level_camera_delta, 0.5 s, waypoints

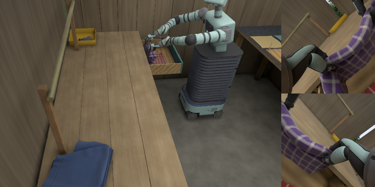R 102 1066 2009, -40 91 -9, -89 -41 -19, 1, tips 12 29 105, 18 42 106, 3 43 106. L 126 1067 1838, -40 92 0, 92 40 2, 0, tips 14 -25 104, 18 -37 104, 4 -37 105. Base. Camera 1893, 2 66 75, 100 -4 0

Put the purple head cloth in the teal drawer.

R499528499500500500499t506541476i497474484m502485491 L499527499500500500501t504461479i496522486m501512492 B500500500
